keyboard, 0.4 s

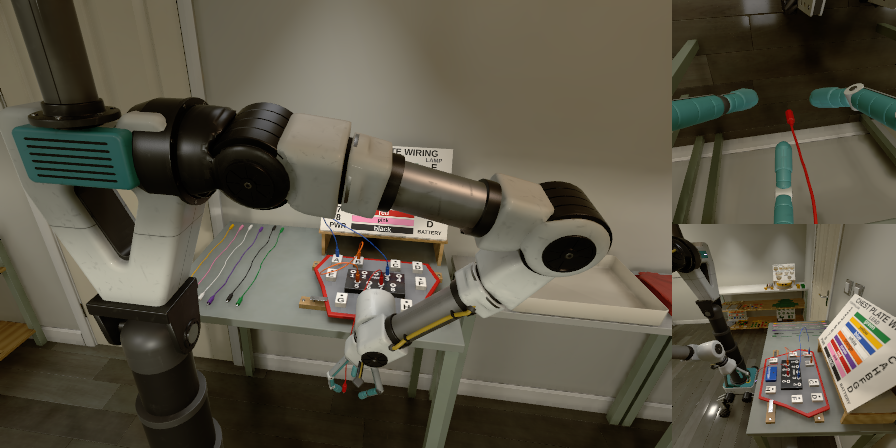R 50 767 623, -12 97 21, -73 -23 64, 49, tips 0 -31 199, 27 15 199, -27 15 199. Base. Camera 1549, 1 46 89, 100 -2 0

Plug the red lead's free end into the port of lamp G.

> a2 f8 w2 i4 q27 l7 x1
